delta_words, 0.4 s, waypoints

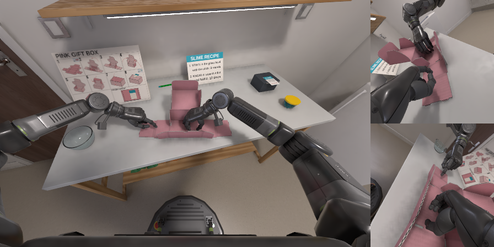R 43 516 372, 0 100 1, -100 0 10, 27, tips 15 26 123, 21 66 124, 4 69 125, -13 73 122, -27 74 110. L -212 508 372, 13 99 4, -97 13 -22, 0, tips 33 -78 95, 29 -110 121, 5 -40 64, -10 -37 59, -22 -37 55. Base. Head 0 48. Camera 1332, 0 79 62, 100 0 0

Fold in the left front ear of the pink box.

R right 2 down 15 near 2 tipaway 0 open 6t499497501i500505501m500502501r500500500l500500500 L right 17 down 2 near 74 tipnear 2 cw 2 tipleft 7t500500499i500500500m500500500r500500501l500500500 B500500500 E501501
